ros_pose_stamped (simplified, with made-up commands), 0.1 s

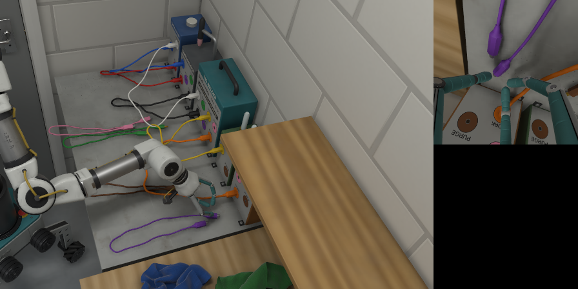R 366 -764 48, 39 -39 -83, 71 70 0, 21, tips 0 -33 199, 8 5 199, -8 4 200. Base. Camera -438 -1157 1372, 59 30 -75, 58 -81 13
pose: {position: {x: 0.3660, y: -0.7638, z: 0.0480}, orientation: {x: 0.369, y: 0.883, z: -0.110, w: 0.268}}
gripper: {position: 0.0211}
thumb: {thumb_x: 0.0000, thumb_y: -0.0332, thumb_z: 0.1992}
index: {index_x: 0.0076, index_y: 0.0046, index_z: 0.1992}
middle: {middle_x: -0.0075, middle_y: 0.0043, middle_z: 0.1996}
base: {forward: 0.0000, left: 0.0000, turn_left: 0.000}

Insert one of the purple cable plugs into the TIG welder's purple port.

pose: {position: {x: 0.3677, y: -0.7619, z: 0.0254}, orientation: {x: 0.369, y: 0.883, z: -0.110, w: 0.269}}
gripper: {position: 0.0208}
thumb: {thumb_x: 0.0000, thumb_y: -0.0335, thumb_z: 0.1992}
index: {index_x: 0.0075, index_y: 0.0047, index_z: 0.1993}
middle: {middle_x: -0.0073, middle_y: 0.0040, middle_z: 0.1996}
base: {forward: -0.0001, left: -0.0001, turn_left: 0.000}
